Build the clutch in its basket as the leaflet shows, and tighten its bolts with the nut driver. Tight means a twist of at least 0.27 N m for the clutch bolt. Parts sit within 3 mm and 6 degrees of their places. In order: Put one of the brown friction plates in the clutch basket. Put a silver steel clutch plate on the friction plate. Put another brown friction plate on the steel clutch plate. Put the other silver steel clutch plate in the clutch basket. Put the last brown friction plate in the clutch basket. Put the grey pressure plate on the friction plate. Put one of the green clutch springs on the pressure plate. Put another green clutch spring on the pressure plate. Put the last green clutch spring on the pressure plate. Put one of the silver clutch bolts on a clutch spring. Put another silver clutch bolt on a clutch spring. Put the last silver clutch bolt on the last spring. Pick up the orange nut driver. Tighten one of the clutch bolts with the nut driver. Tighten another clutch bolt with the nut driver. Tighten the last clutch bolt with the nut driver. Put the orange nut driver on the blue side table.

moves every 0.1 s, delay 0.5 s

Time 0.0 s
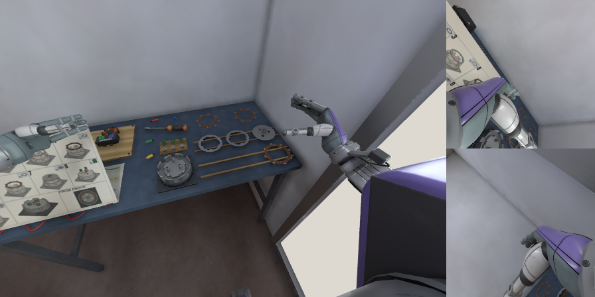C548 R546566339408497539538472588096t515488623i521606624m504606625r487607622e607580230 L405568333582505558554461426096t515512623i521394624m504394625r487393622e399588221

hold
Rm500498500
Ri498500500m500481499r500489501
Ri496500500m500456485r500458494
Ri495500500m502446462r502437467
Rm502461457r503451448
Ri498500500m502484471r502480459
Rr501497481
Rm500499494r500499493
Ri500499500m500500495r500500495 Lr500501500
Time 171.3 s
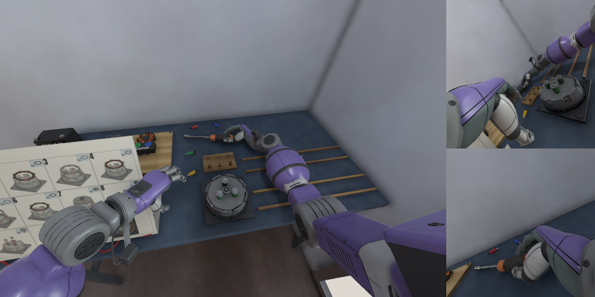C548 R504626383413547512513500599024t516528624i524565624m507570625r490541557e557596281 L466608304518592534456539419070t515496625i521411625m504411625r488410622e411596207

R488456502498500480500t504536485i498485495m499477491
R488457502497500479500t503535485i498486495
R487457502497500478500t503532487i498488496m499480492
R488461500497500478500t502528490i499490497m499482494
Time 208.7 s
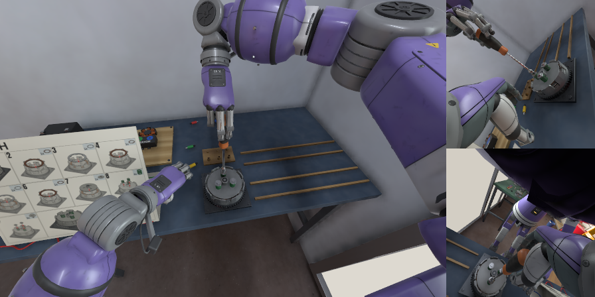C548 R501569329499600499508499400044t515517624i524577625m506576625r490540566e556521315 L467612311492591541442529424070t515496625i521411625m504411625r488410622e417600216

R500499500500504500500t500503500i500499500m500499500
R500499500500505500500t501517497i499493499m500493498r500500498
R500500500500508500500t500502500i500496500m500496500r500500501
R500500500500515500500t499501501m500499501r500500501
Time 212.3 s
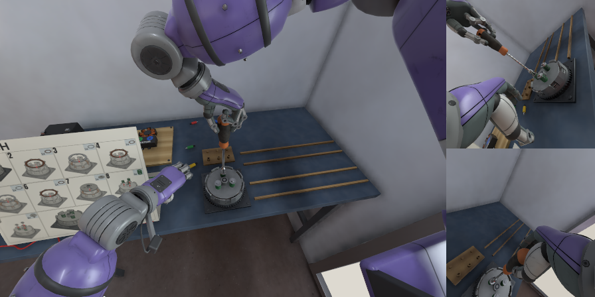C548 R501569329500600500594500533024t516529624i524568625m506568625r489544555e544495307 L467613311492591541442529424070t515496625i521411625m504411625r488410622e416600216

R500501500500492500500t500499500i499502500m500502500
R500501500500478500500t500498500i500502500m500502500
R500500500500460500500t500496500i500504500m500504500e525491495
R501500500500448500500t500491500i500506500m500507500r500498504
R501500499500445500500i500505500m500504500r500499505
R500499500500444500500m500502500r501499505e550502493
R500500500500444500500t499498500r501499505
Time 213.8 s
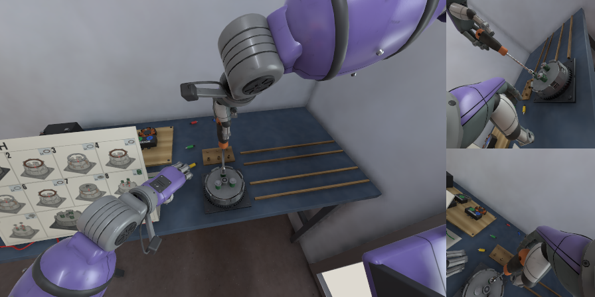C548 R501569329500600500463501593044t515517624i523576625m506576625r490541565e585499299 L467612311493591541442529424070t515496625i521411625m504411625r488410622e416600216

R500501501500459500500
R500500501500457500500
R500500500500451500500
R500500500500447500500e471516522
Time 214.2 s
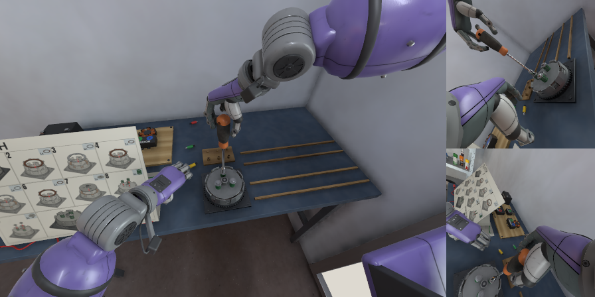C548 R501569329501600500414501552044t515517624i523576625m506576625r490541566e593506297 L467612311492591541442529424070t515496625i521411625m504411625r488410622e416600216

R499501500500445500500
R499500500500444500500
R499501500500443500500e451506521
R499500500500444499500
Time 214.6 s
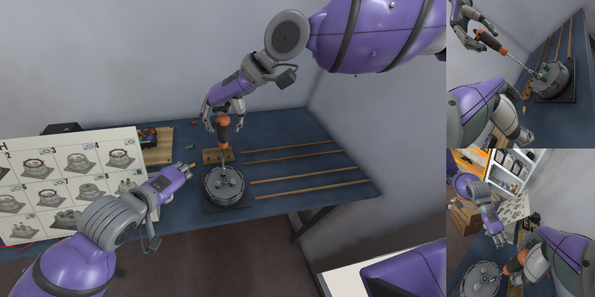C548 R501569329500600500400500495044t515517624i523576625m506576625r490541566e590515302 L467612311492591541442529424070t515496625i521411625m504411625r488410622e416600216

R500500500501444499500e451500512
R500500500501447499500
R500500500501464499500
R500501500501485499500
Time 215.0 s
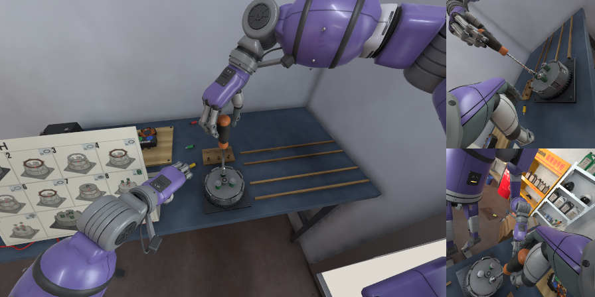C548 R501569329499600500433499426044t515517624i523576625m506576625r490541566e573520311 L467612311492591541442529424070t515496625i521411625m504411625r488410622e416600216

R501501500501497499500
hold
R500500500
hold
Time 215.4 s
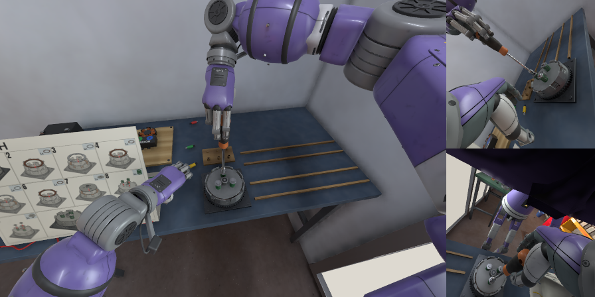C548 R501569329499600499502499400044t515517624i523576625m506576625r490541566e556520315 L467612311492591541442529424070t515496625i521411625m504411625r488410622e417600216

Rt500505500i500495500m500496500
R500499500500501500500t500510500i500490500m500490500
R500499501500503500500t501508499i500497499m500497499
R500499501500504500500t500499500i500499500m501500500
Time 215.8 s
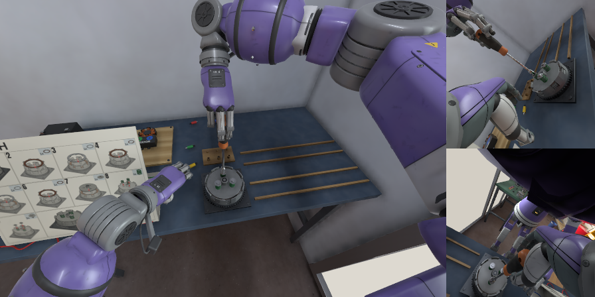C548 R501569329500600500508500400044t515517624i523576625m506576625r490541566e556520315 L467612311492591541442529424070t515496625i521411625m504411625r488410622e416600216

R500500500500506500500m500497500
R501500500500510500500t501510498i499494499m500494499r500500499e507496499
R501500500500521500500t503528492i499486497m499487496r500500497
R501500500500539500500t505541483i498479493m499482492
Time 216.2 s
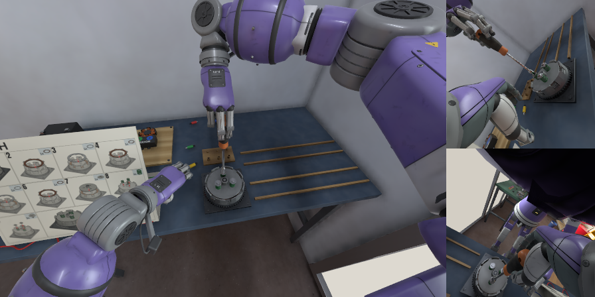C548 R501569329500600500507500400031t515524624i524570625m506570625r490541566e556520315 L467612311492591541442529424070t515496625i521411625m504411625r488410622e416600216

R500500500500552500500t505537484r500500497e546498489
R501500500500558500500t505538483i497478492m500480491r500500497
R500500500500559500500t506536484i497478493m500480492e550492480
R500499500500560501500t506533486i497481494m499482493r500500497
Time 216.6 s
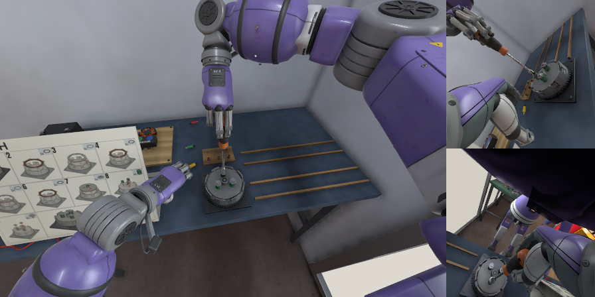C548 R501569329500600500495500400027t515526623i523569625m506567624r490541565e560519314 L467612311492591541442529424070t515496625i521411625m504411625r488410622e417600216

R500500500500558501500t507529489i497485496m498486495
R500500500500552501500t506524492i497488497m499489496r500501497e531481477
R500500500501547501500t505518495i498491498m500492497
R500500499500544501500t504514496i498492498m500493498r500501498e511472482
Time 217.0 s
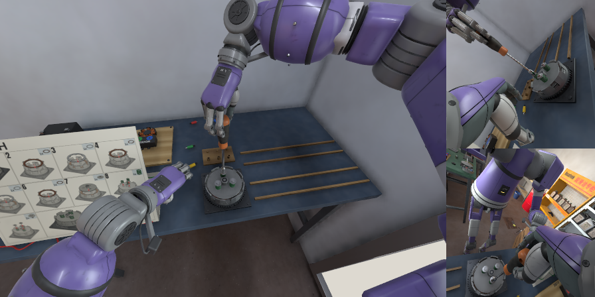C548 R501569329501600500430501428024t513528623i525567625m507567624r490541561e578518309 L467612311492591541442529424070t515496625i521411625m504411625r488410622e416600216

R500500499500541501500t504512497i498493498m500495498r500501499
R500500499500539500500t503511497m500494498r500501499e498483494
R499500499500541499500t503515496i498491497m500492497e497497502
R499500501500543500500t503524492i498487496m500489496e493510510
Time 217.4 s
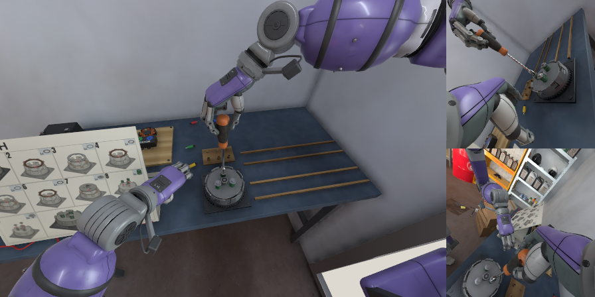C548 R501568329501600500400501499024t514527624i524567625m506566625r490541558e591510300 L467612311492591541442529424070t515496625i521411625m504411625r488410622e416600216

R500500502500547501500t504530489i498484495m499487494
R500500502500551501500t504531488m499486494
R499499500500556500500
R499499500500558499500t504529489m500487495
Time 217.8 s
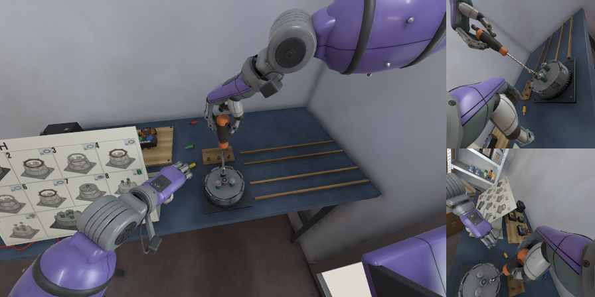C548 R501569329501600500416501554026t515526624i524568625m506566625r490543556e592504297 L467612311492591541442529424070t515496625i521411625m504411625r488410622e416600216

R499499501500560499500t504527490e440485516
R500500501500559499500t504525491i498486496m500488495e439485510
R500500500500560499500t504523493i498488497m500489496
R500499499500560499500t504520494i498489497m500490496e448491502
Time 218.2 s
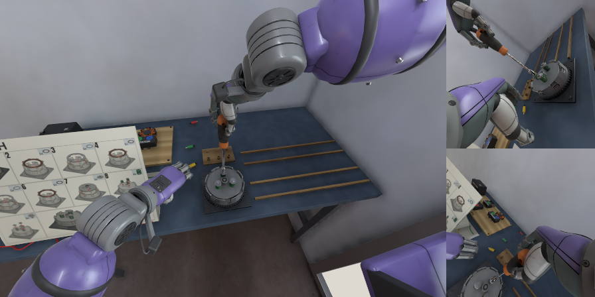C548 R501568329499600499468501595024t515527624i524567625m506566624r490543556e581502303 L467612311492591541442529424070t515496625i521411625m504411625r488410622e416600216

R500500499500555499500t505519495m500491497e455490498
R500501500500541499500t505517495i499491498m500492497e467489495
R500501500500524500500t505511498i499495499m500495499e480493496
R500501500500510500500t506512497m500495498
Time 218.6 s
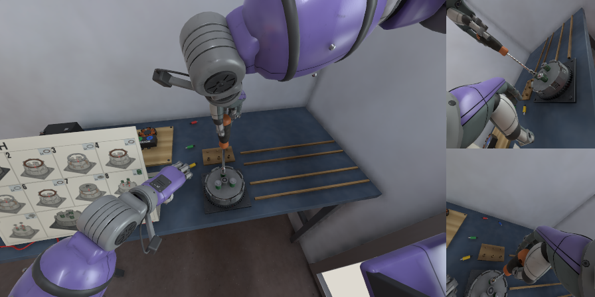C548 R501569329499600500548501588024t514527624i524567625m506566625r490543556e558498308 L467612311492591541442529424070t515496625i521411625m504411625r488410622e417600216

Rt506516496i498493498m499493497
Rt506518495i498492498m499491497
Rt506522493i498490497m499489496
Rt504515496i499493498m500493497
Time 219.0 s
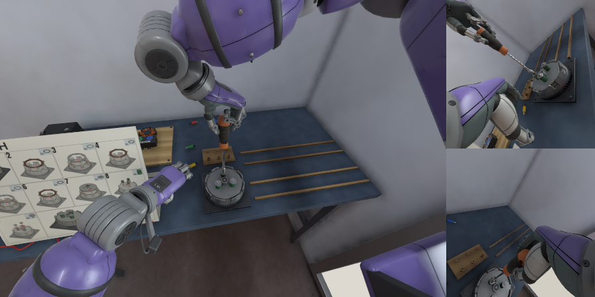C548 R501569329500600500592500538025t513527624i524567625m507566625r490543556e545494307 L467612311492591541442529424070t515496625i521411625m504411625r488410622e417600216

Rt501503500i500499500m500498500
R500501500500498500500t500499500i500501500m500501500
R500501500500494500500t500498500i500502500m500502500
R500501500500486500500t500498500i500502500m500502500
R500500501500469500500t500498500i500503500m500503500e518492496
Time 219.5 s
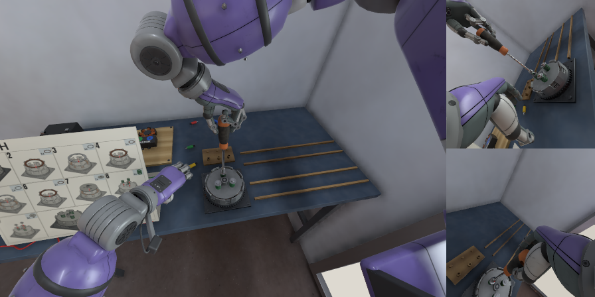C548 R501569329500600500594500534024t514527624i524566625m506566624r490543556e544494307 L467613311492591541442529424070t515496625i521411625m504411625r488410622e416600216

R500500501500454500500t501494500i500507500m500507500r500499502
R501500499500446500500t501494500i500507500r500499505
R501499499500446501500t501495500m500505500r500499505e546499493
R500499500500445501500r500499506
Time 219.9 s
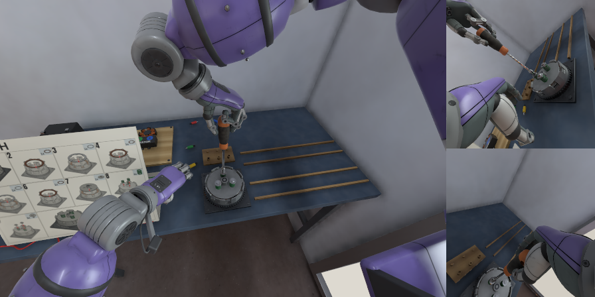C548 R501569329500600500590500543029t514525624i524568625m506568625r490543556e545494307 L467613311492591541442529424070t515496625i521411625m504411625r488410622e416600216

R500500500500444500500r500499505e555510490
R500500500500445500500r500499504
R501500500500447500500e551517486
R501500501500450500500
